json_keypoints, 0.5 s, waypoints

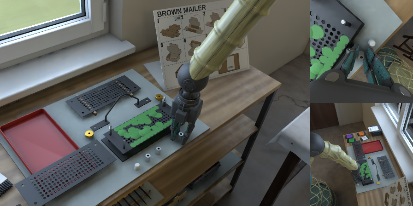R 566 -278 31, 0 0 -100, -99 -14 0, 24. Base. Camera 283 406 798, 37 -65 -66, -82 -57 9
{"arm": {"points": [565.8, -278.4, 151.2, 587.5, -275.0, 31.2, 543.5, -281.1, 31.3]}, "base": [0.0, 0.0, 0.000]}

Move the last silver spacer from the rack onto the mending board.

{"arm": {"points": [565.8, -277.7, 164.8, 590.6, -274.0, 44.8, 540.8, -280.8, 44.9]}}
